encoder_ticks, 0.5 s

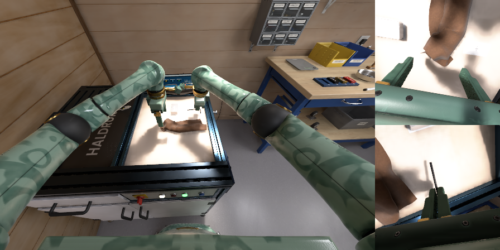R joints 78 0 -66 43 82 -96 -20, 652 -54 943, 24 2 -97, 97 -3 24, 4. L joints 74 18 -62 74 109 -127 1, 558 118 971, 0 -2 -100, -100 2 0, 90. Torso joints 354. Base. Head 0 49. Camera 139 0 1388, 66 0 -75, 0 -100 0
2937,2053,1298,2541,2978,952,1817,4,2886,2253,1344,2886,3286,606,2061,90,354,0,0,2048,2048,2602

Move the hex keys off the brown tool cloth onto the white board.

2937,2016,1293,2452,2948,1012,1756,5,2895,2242,1333,2871,3287,595,2066,90,354,0,0,2048,2049,2603
